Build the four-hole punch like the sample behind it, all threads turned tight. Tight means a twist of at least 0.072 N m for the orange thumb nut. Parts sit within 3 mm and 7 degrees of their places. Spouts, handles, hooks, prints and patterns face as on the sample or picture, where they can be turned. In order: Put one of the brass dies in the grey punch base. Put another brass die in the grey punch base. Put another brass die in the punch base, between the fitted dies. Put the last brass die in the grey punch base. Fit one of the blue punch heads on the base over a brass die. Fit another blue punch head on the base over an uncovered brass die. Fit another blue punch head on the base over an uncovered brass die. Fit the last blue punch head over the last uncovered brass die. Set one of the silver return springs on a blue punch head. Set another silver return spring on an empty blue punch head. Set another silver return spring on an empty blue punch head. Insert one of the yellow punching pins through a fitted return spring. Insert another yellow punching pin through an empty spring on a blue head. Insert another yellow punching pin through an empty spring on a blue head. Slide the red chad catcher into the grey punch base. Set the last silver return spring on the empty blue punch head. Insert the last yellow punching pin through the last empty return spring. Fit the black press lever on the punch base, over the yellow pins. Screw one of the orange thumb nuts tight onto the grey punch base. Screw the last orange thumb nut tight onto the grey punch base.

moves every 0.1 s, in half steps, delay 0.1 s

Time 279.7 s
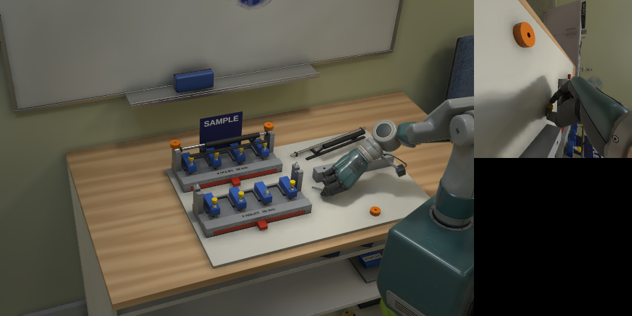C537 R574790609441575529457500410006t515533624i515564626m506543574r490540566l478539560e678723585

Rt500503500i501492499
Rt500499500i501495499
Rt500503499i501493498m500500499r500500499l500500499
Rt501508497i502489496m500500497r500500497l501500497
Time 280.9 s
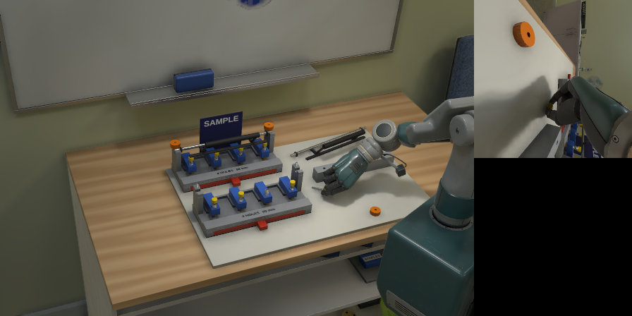C537 R574790609441575529456500410002t515535624i516560626m506544568r490540560l479539554e678723585

R482456464489510482500t500504499i500495499r499501499
R470450442482518467500m500500499r499502500l500501500
R462448432477524460500m500500501
R461452434473528459500m500500502r500501502l500500502
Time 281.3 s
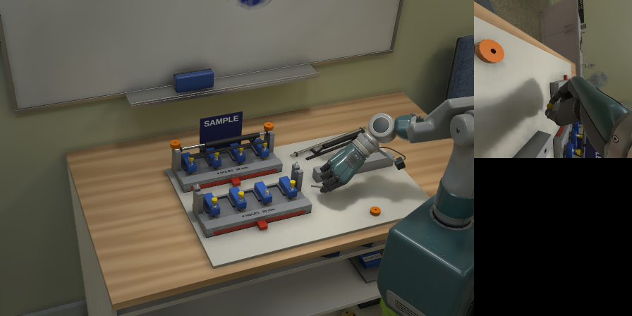C537 R571783602454584527450500413003t515534624i515560626m507544565r490541558l479540553e676720586

R457456438470528459500e435464529
R453458445466528460500e420462530
R450458457465528462500e416466526
R448458465465526465500e416470520
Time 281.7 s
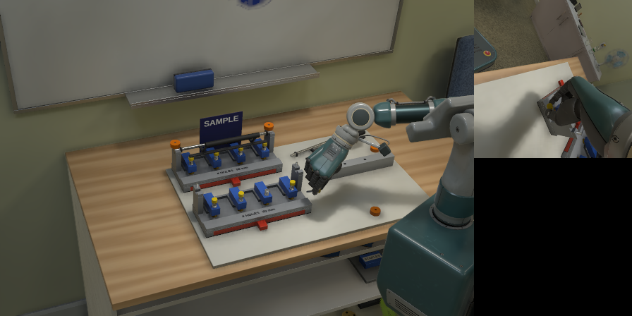C537 R563774589486598513434500425003t515534625i516560626m507544567r490542560l478541555e662713592

R443458477462526467500
R437460488461526469500
R431462504459526470500
R426464516458528472500
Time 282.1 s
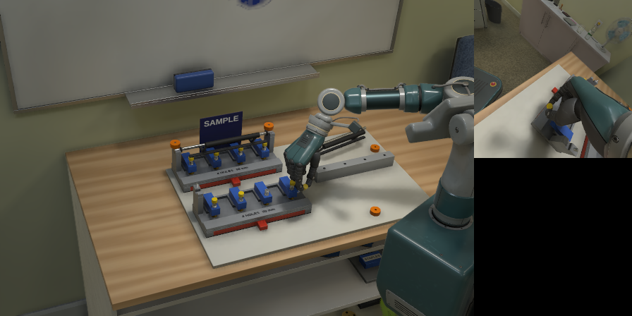C537 R552766583511598486421500439003t515534625i516560626m507544567r490542560l478541555e643708596

R425464525458528475500
R426470527458526478500e405540494
R437486524464522483500e415556492
R453508519471518487500t501506498m500500501e430554490
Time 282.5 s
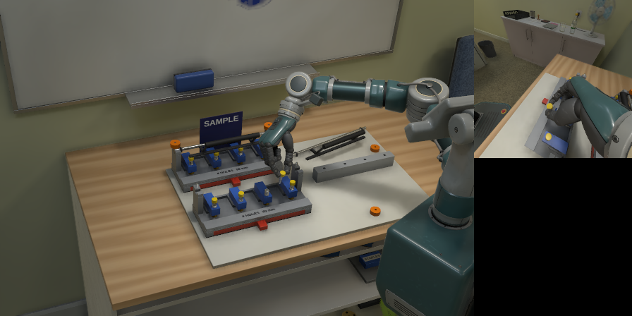C537 R536757587523585453411500455003t515534625i516560626m507544567r490542560l478541555e622712596

R474518511483510492500t501505498i501496499e456540489
R490522502493504496500
R500516497i501495499
R500508497e497520497
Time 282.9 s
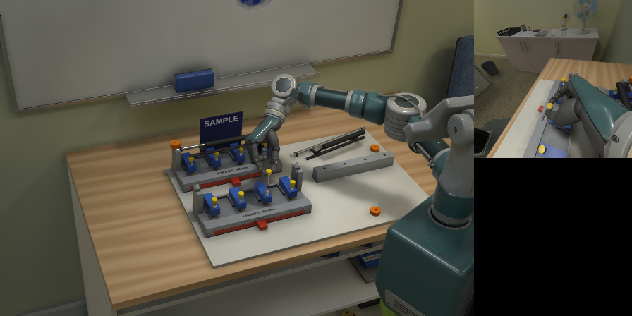C537 R530760589525575439407500463003t515534624i516560626m507544568r490542560l478541555e612720594

Re497522497
hold
hold
hold
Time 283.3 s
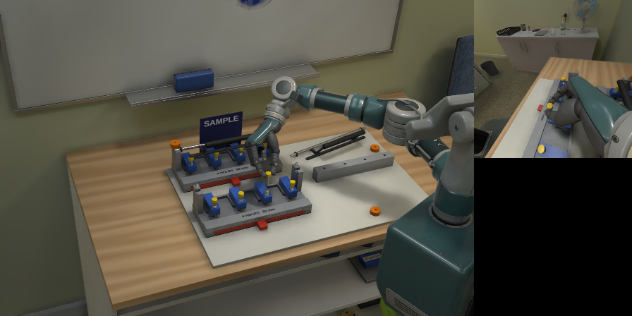C537 R530761590524576439407500463003t515534624i516560626m507544568r490542560l478541555e612723594

hold
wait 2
R501514499
R501528501499500499500
R500540500
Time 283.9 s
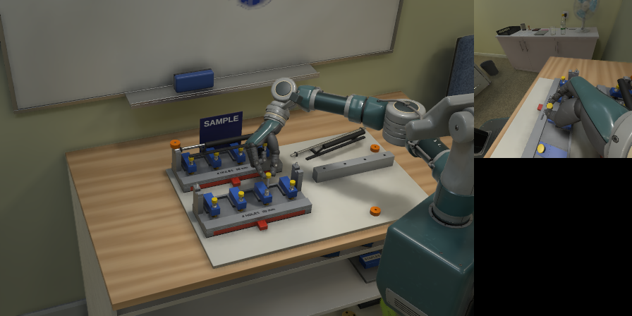C537 R530764590524575439407500463003t515534624i516560626m507544568r490542560l478541555e612724594

R500542497
R501540496
R501530499t499501500i500497499
R500516497i500497499
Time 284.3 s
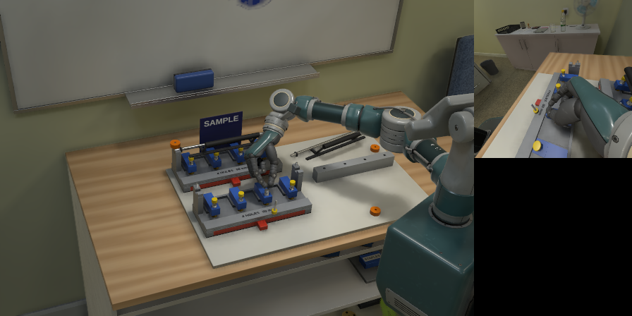C537 R530772590525575438407500463000t516538623i516555625m507544568r490542560l478541555e611728593

R500506497t499499502i500497501m500500506r500498506l501499505
Rt500500501
Rt500502501i500498500r500499505
Rt500504500
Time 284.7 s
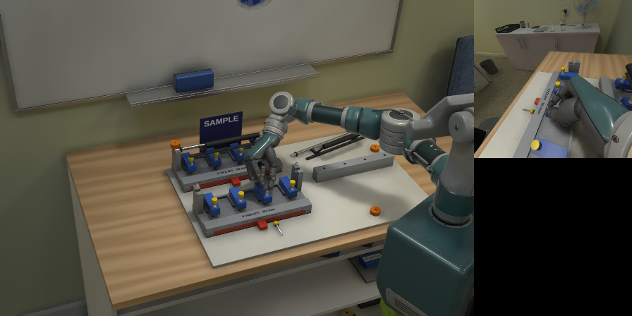C537 R530773590525575439407500463000t515538624i516552626m507544573r490540565l479539559e611730593

Rt500504500i500499500
Rt500501499
Rt500506498i501493498m500500499r500500498l500500499
R500496497t500505498i501494498m500500498l500500498
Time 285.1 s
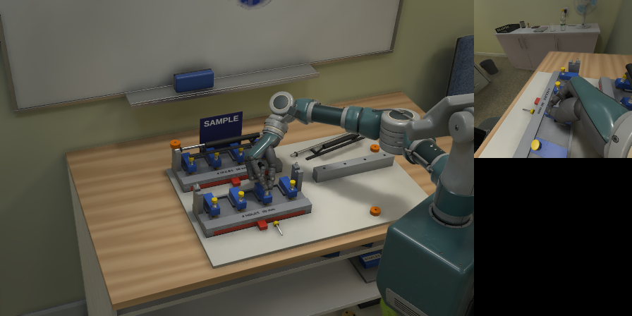C537 R530773590525575439407500463000t515539624i516552626m507544574r490540566l479539560e610730593

R500482497t500501499i500499499
R501466496t500494500i499508500m500499501r500500501l500500501
R503452491506500503500t500490500i498513500
R504450487513500507500
